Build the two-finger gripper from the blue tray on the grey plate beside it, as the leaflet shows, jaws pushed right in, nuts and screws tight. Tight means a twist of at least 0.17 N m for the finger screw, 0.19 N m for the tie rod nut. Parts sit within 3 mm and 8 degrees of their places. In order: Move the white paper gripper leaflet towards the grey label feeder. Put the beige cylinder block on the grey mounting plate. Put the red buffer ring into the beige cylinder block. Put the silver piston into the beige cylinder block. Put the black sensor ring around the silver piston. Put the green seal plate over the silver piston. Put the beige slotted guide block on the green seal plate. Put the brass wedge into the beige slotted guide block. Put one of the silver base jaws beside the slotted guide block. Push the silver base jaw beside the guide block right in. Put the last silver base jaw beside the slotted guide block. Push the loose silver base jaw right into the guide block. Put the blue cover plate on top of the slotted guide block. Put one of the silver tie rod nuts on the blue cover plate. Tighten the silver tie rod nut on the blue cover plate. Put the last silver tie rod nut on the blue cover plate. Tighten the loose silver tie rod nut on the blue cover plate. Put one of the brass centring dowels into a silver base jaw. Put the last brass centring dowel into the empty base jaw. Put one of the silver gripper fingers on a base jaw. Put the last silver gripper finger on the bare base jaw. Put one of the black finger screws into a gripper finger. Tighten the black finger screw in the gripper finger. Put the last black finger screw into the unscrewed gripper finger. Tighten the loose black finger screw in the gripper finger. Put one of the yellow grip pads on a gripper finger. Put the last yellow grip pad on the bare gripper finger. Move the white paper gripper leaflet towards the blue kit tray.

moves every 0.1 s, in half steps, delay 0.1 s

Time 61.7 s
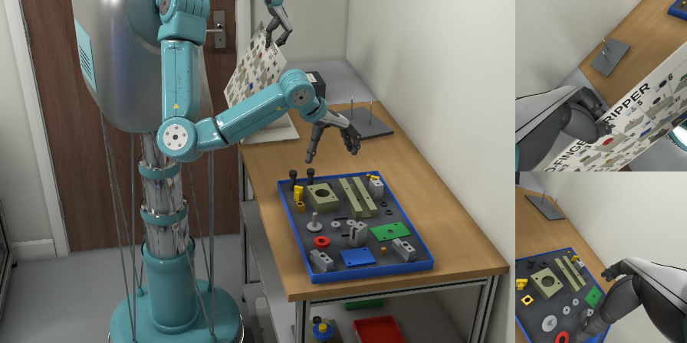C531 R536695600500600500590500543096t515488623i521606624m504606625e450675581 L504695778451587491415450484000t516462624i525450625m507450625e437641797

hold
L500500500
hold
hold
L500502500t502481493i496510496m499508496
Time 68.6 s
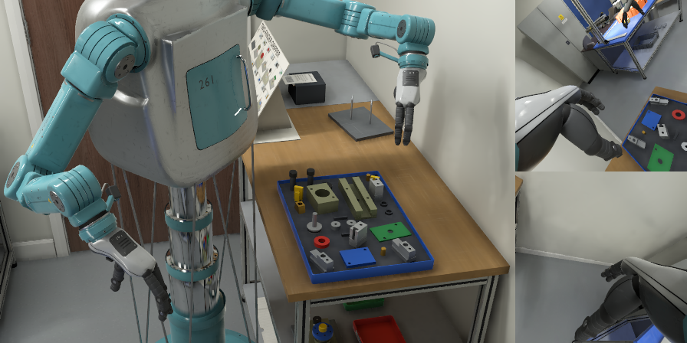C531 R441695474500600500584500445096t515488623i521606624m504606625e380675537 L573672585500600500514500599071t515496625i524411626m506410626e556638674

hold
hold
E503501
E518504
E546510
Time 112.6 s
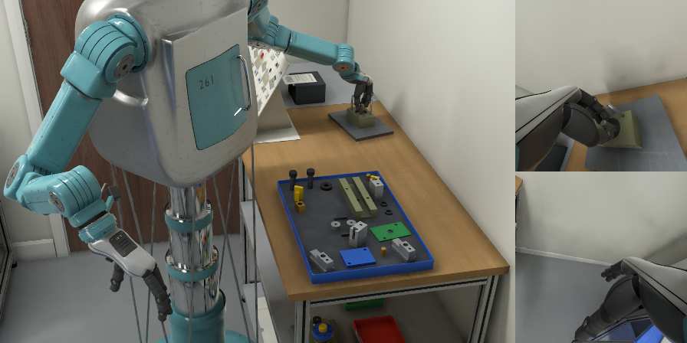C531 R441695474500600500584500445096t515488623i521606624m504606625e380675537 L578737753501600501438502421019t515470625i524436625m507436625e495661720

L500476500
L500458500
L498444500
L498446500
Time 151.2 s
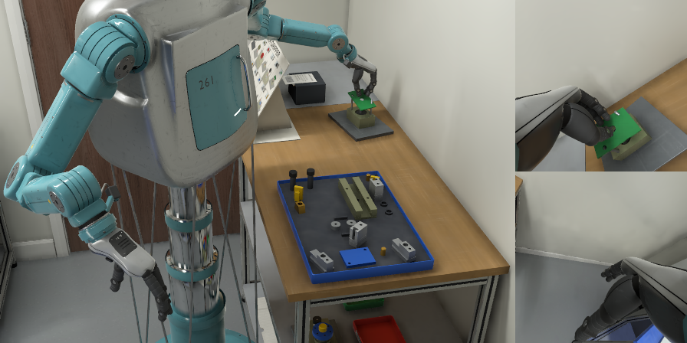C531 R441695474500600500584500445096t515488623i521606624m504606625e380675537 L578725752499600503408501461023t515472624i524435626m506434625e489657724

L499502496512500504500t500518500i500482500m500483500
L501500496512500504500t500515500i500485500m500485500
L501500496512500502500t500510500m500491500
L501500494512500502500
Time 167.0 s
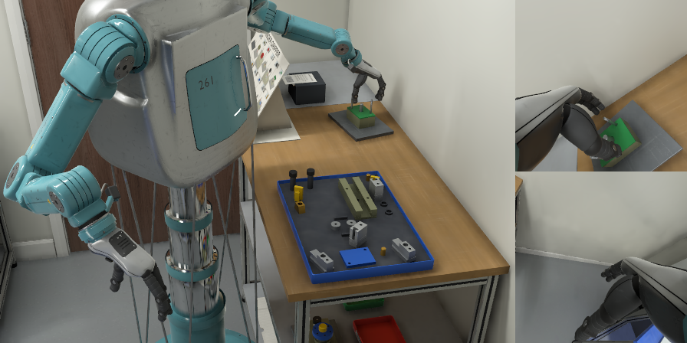C531 R441695474500600500584500445096t515488623i521606624m504606625e380675537 L581726746500600500407500464070t515496625i524410626m507411625e492651727

L490474434500502500500
L481492398500506502500
L478502377500506500500
L479504371498506500500
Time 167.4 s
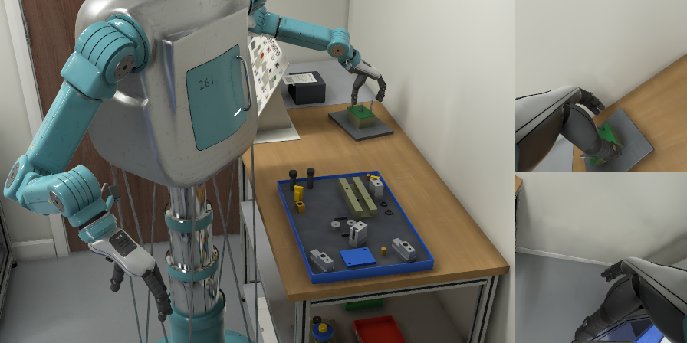C531 R441695474500600500584500445096t515488623i521606624m504606625e380675537 L578723731500600501406500466070t515496625i524410626m507411625e486654726

L479506369498506500500
L479506371500506500500e488538470
L477506371500506502500
L477506371498506502500
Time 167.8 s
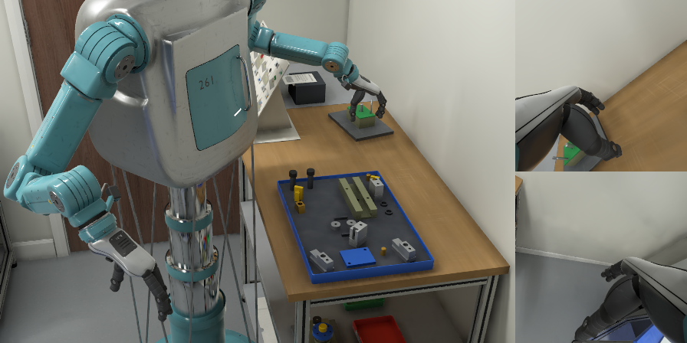C531 R441695474500600500584500445096t515488623i521606624m504606625e380675537 L573724700500600501405501470070t515496625i524410626m507411625e481665717

L477508371498506500500
L479508371500506500500
L479508371500506502500
L479510371500506502500e517544442
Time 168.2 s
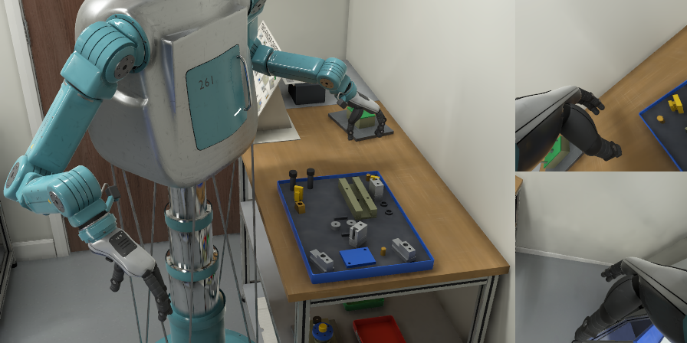C531 R441695474500600500584500445096t515488623i521606624m504606625e380675537 L569725676500600501404501473070t515496625i524410626m507411625e482673709

L477510371498506500500e518542436
L477510371498508500500
L477512371
L479514373500506500500
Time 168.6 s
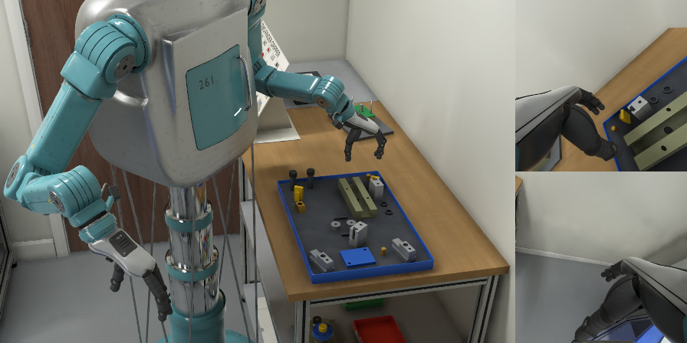C531 R441695474500600500584500445096t515488623i521606624m504606625e380675537 L564728646500600500402500478070t515496625i524410626m507411625e486685691

L479518382500506500500
L483526400500506500500
L489536440e506510460
L495540477
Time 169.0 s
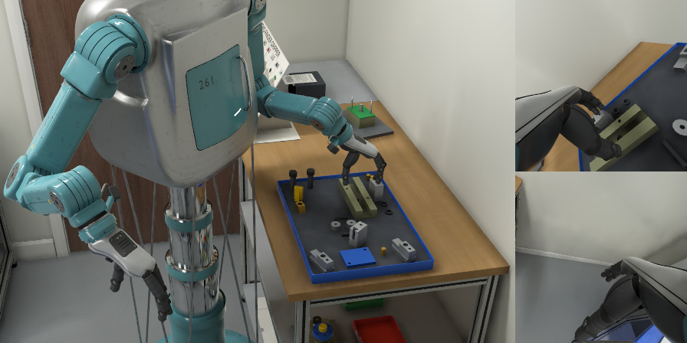C531 R441695474500600500584500445096t515488623i521606624m504606625e380675537 L561732626501600501402501481070t515496625i524410626m507411625e487689677

L500528498
hold
hold
hold
L500520500500502502500
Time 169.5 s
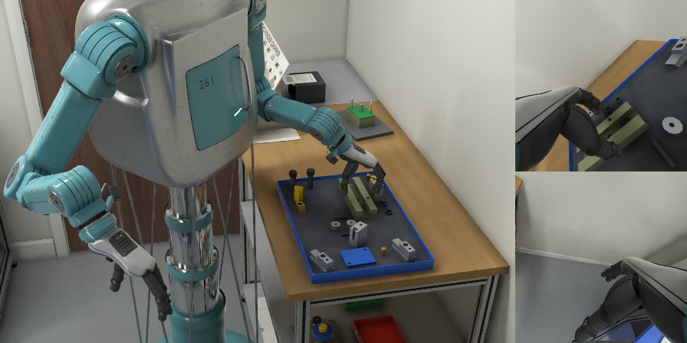C531 R441695474500600500584500445096t515488623i521606624m504606625e380675537 L560737625501600500402501482070t515496625i524410626m507411625e487689676

L500538500
L500540500
L500532500
L500520500
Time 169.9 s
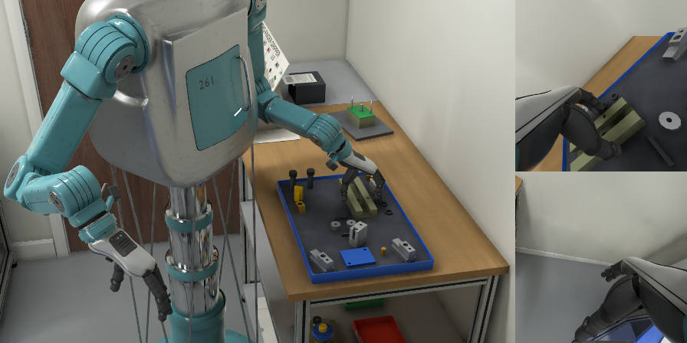C531 R441695474500600500584500445096t515488623i521606624m504606625e380675537 L560743625500600500402500483070t515496625i524410626m507411625e487689675

hold
hold
hold
Lt500496500i500503500m500505500
hold
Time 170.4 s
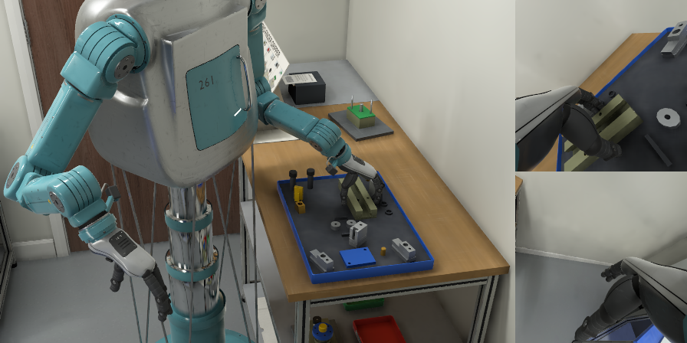C531 R441695474500600500584500445096t515488623i521606624m504606625e380675537 L560745625500600500402500482069t515495625i524411626m507412625e487689675

Lt500496500i500503500m500505500
Lt500497500i500503500m500505500
Lt500497500i500503500m500505500
Lt500497500i500504500m500505500
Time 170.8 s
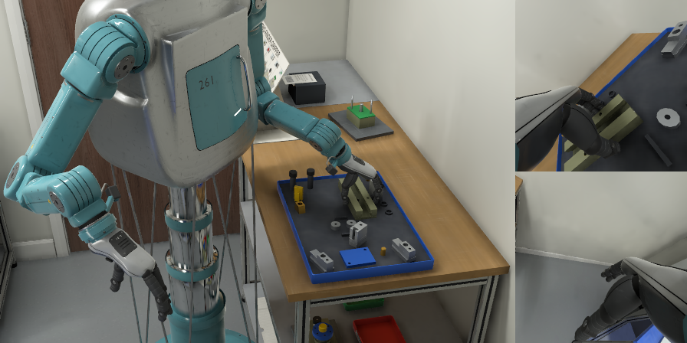C531 R441695474500600500584500445096t515488623i521606624m504606625e380675537 L560745625500600500402500482058t515490625i524416626m507418626e487689675

Lt500496500i500504500m500501500
Li500504500
Lt500501500i500504500
Lt500496499i500502499m500504499
Lt501483498i499507499m499510498
Lt502471494i499512498m499514496
L498486500t503468493i499515498m499515496
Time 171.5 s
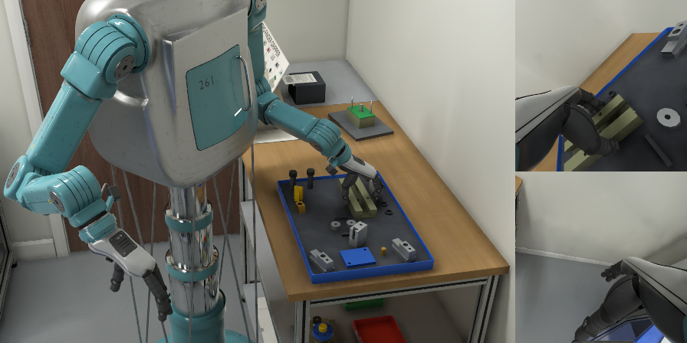C531 R441695474500600500584500445096t515488623i521606624m504606625e380675537 L560745625500600500402500483053t515487624i523420625m506420625e487689675

L500462500t503467493i499517498m500518496
L502438510
L506422529
L511422558500498500500t502467492m499517495e509486550
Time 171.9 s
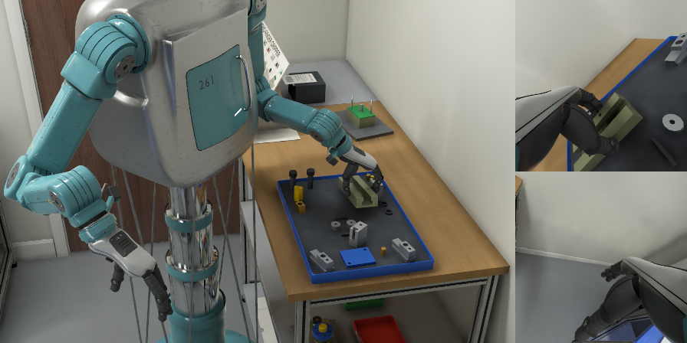C531 R441695474500600500584500445096t515488623i521606624m504606625e380675537 L561734627500600500402500482052t516487624i524420625m507420626e487689678

L517440591
L519458614500498500500
L520466620500498500500
L520468620502496500500
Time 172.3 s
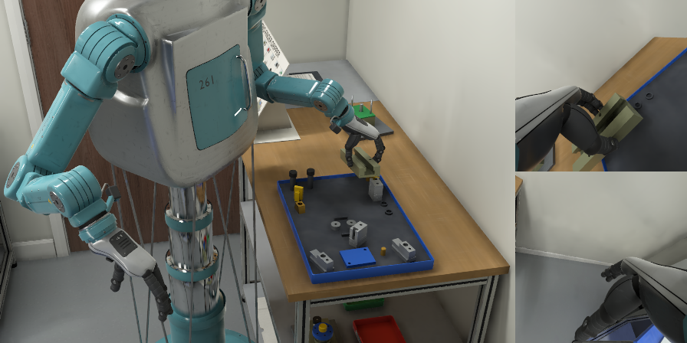C531 R441695474500600500584500445096t515488623i521606624m504606625e380675537 L564724649500600499402500481052t516487624i524420625m507420626e486683695

L520472620502496500500
L520476622502496500500e489450573
L522478623502494500500e488448567
L522482623502494500500e487450557
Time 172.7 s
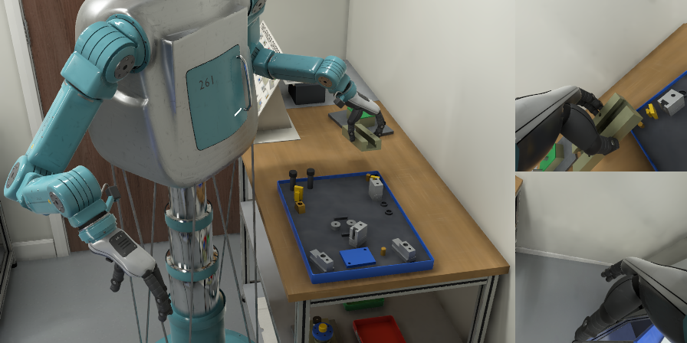C531 R441695474500600500584500445096t515488623i521606624m504606625e380675537 L569720675499600499402499478052t516487624i524420625m507420626e483672710

L520484622502494500500e487452549
L520488624504492501500e488456543
L520490624502492498500e492458537
L520494624502492498500
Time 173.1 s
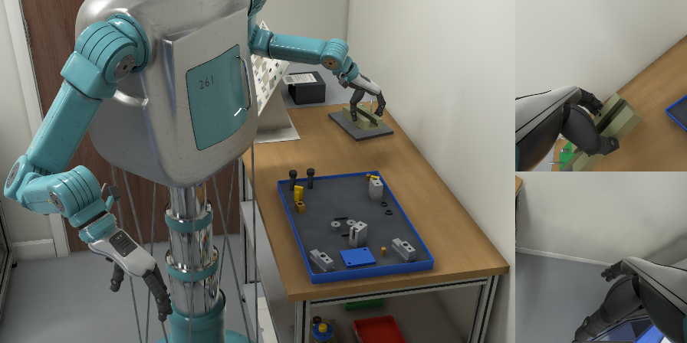C531 R441695474500600500584500445096t515488623i521606624m504606625e380675537 L573717701499600500404499473052t516487624i524420625m507420626e481663719

L520498624502492500500
L522500623502492500500
L522502623502492500500
L518506620502490500500
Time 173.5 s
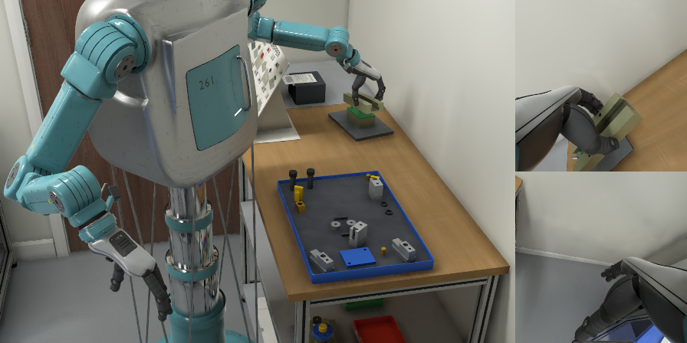C531 R441695474500600500584500445096t515488623i521606624m504606625e380675537 L577718727499600499405499468052t516487624i524420625m507420626e483656724

L517508614502490498500
L515512591t501467492
L510518556502496500500
L504518525e518496501
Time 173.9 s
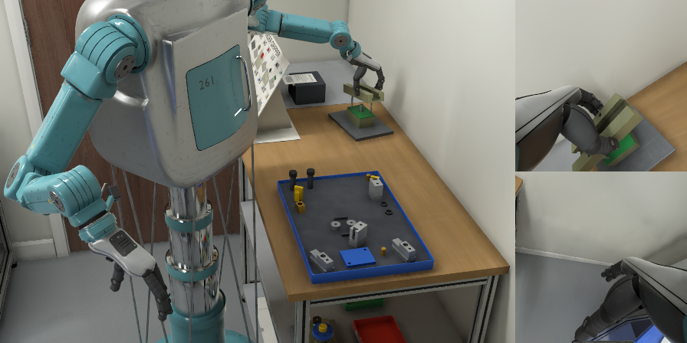C531 R441695474500600500584500445096t515488623i521606624m504606625e380675537 L580721747499600500407499463052t515487624i524420625m507420626e489653726

L501510506
hold
hold
hold
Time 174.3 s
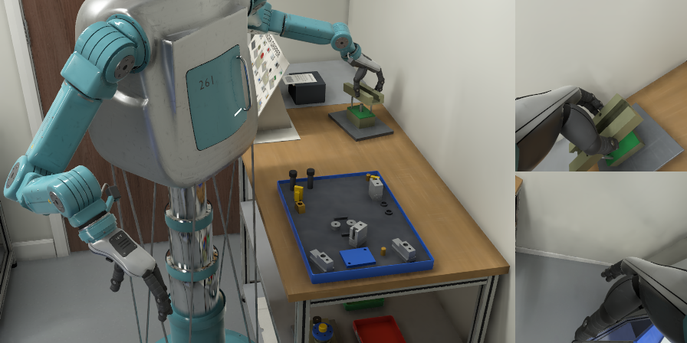C531 R441695474500600500584500445096t515488623i521606624m504606625e380675537 L581723748499600500407499463052t515487624i524420626m507420626e490653726

L496502497508500501500
L497502495514500502500
L499502496514500502500
L501500496512500502500
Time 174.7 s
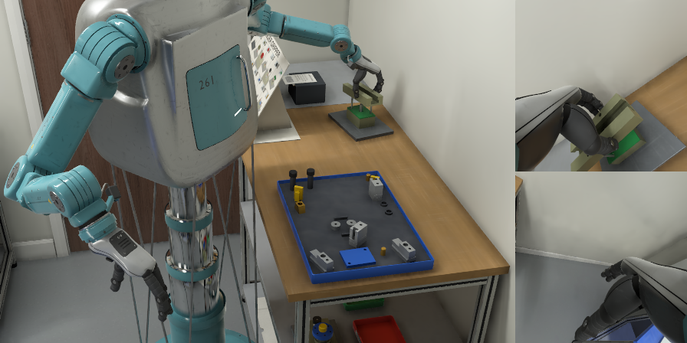C531 R441695474500600500584500445096t515488623i521606624m504606625e380675537 L580724747498600506407500463052t514487624i524420626m507420626e490654726

L500502498508500501500
L500504498
L500504500
L500504500
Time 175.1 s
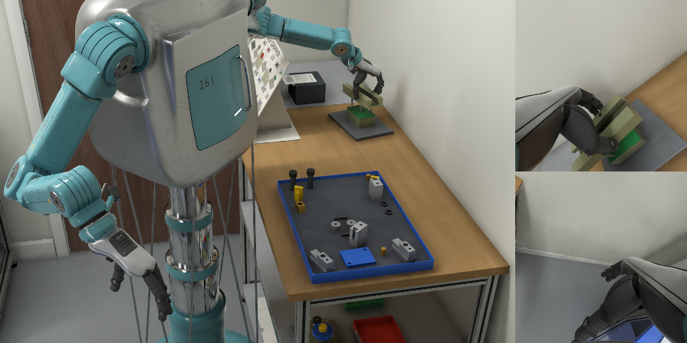C531 R441695474500600500584500445096t515488623i521606624m504606625e380675537 L580725747497599510407501463052t515487624i524420626m507420626e490655725

L500502500
hold
hold
L500504500
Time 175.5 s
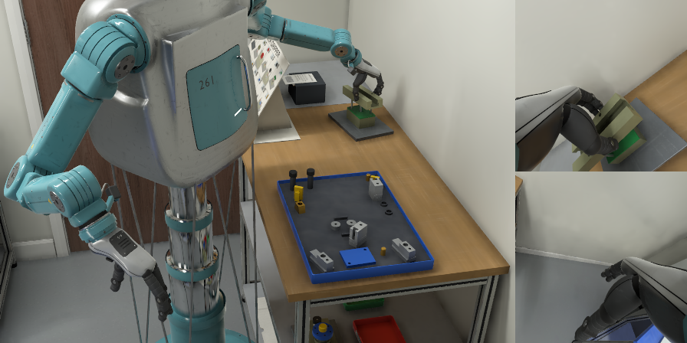C531 R441695474500600500584500445096t515488623i521606624m504606625e380675537 L580726747497599510407501463052t515487624i524420626m507420626e490656724

L500512500
L500514498
L498514500
L498512500
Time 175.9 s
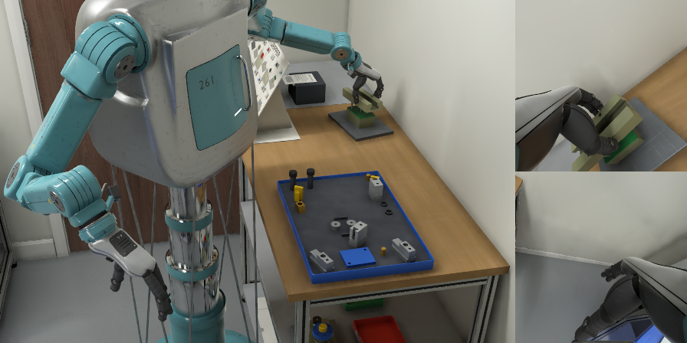C531 R441695474500600500584500445096t515488623i521606624m504606625e380675537 L580728747498599510407502463052t515487624i524421625m507420626e491657723

L498516500
L498516500
hold
L498514500
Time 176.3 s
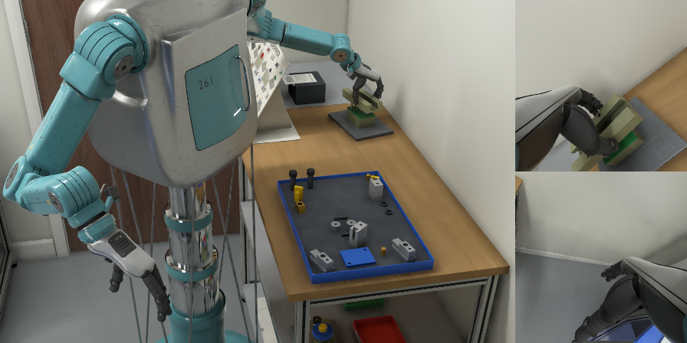C531 R440696474500600500584500445096t515488623i521606624m504606625e380675537 L580729747499599511407503463052t514488624i524422625m506422625e491658723

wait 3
L500514502
L498514502
hold
L496514501
hold
L496514499
hold
L496514497
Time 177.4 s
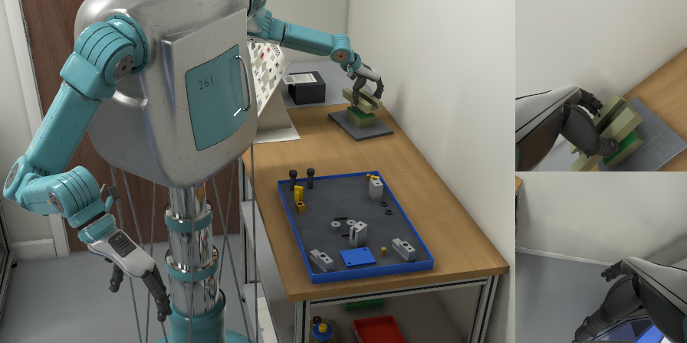C531 R441696474500600500584500445096t515488623i521606624m504606625e380675537 L580729747499599511407503463052t514489624i524422625m506422625e491658723

hold
L498514500
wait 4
Lt504466493i499513498m500514497
hold
hold
hold
L498514502
hold
hold
L496514501
hold
L496516499
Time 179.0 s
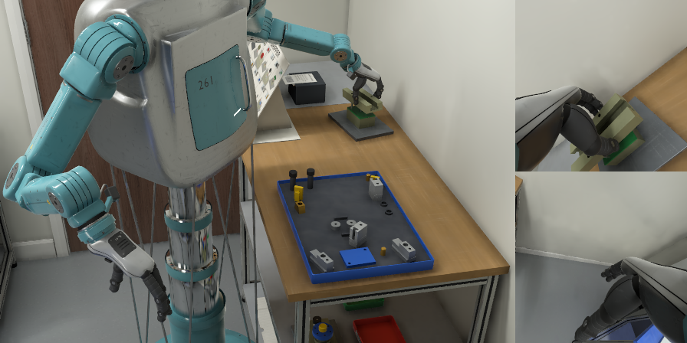C531 R440696474500600500584500445096t515488623i521606624m504606625e380675537 L580729747499599511407503463052t515489624i524422625m507422625e491658723

hold
L496514497
hold
L498514498
hold
L498514500
hold
L496514499
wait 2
L498514500
hold
L498514502
hold
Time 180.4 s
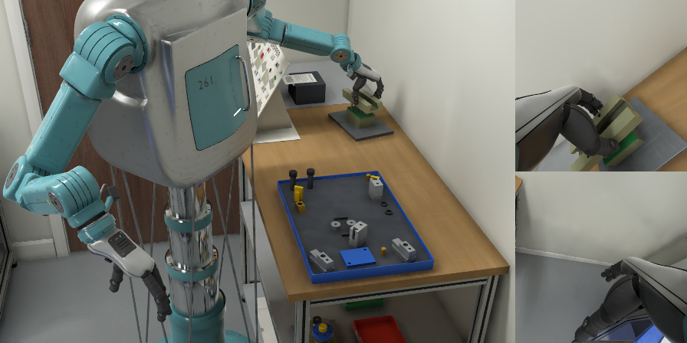C531 R440696474500600500584500445096t515488623i521606624m504606625e380675537 L580729747499599511407503463052t515489624i523422625m507422625e491658723

L496514501
hold
L496514499
hold
L496516497
hold
L498514498
hold
L498514500
hold
L496514499
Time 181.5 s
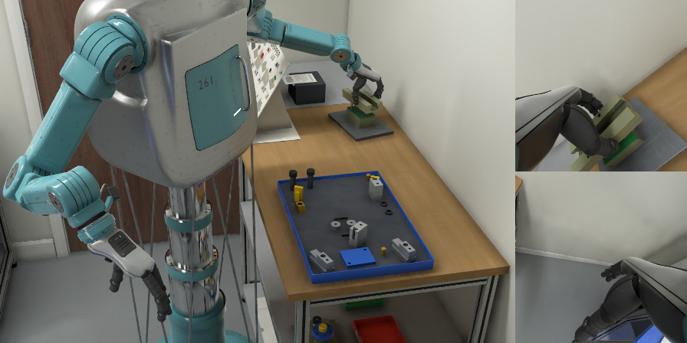C531 R440695474500600500584500445096t515488623i521606624m504606625e380675537 L580729747499599511407503463052t515489624i523422625m507422625e491658723

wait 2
L496500499
L498484500
L498472500
L500464498t503466492i498515497m499516496
